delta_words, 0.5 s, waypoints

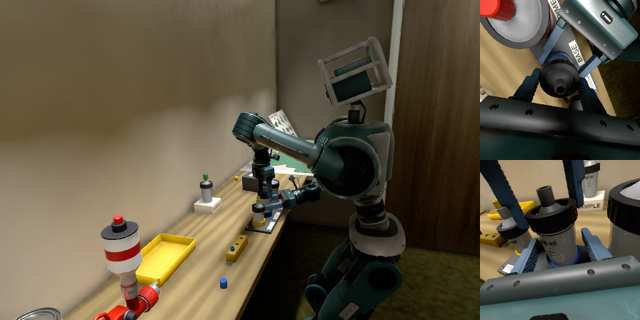R 88 543 1196, -99 15 -8, -8 0 100, 71. L 84 488 1195, 6 100 3, 45 0 -89, 63. Base. Camera 606, -1 28 96, 100 5 0

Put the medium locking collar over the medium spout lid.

R right 0 tipaway 0 close 28 L left 1 down 3 tipnear 2 tipleft 3 close 3 B500500500
